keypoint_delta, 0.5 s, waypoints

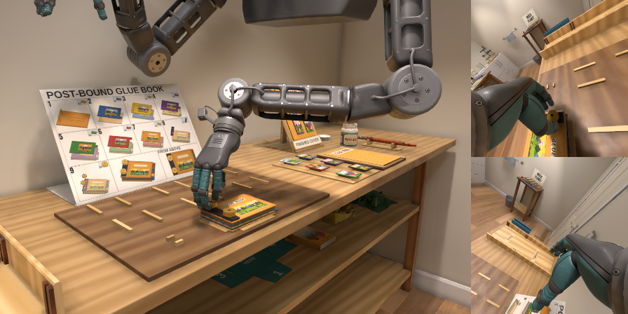R -331 -100 830, 0 100 0, -69 0 -73, 96, tips 15 -12 123, 21 106 124, 4 106 125, -13 107 122. L -52 274 739, -1 100 1, 37 0 93, 34, tips 15 -23 124, 23 -72 126, 6 -71 125, -10 -40 66. Base. Camera 333, 0 24 97, 100 0 0

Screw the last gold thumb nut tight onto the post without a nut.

R500500500 L499506503463500499543500500t500501500i500500500r500500500 B500500500
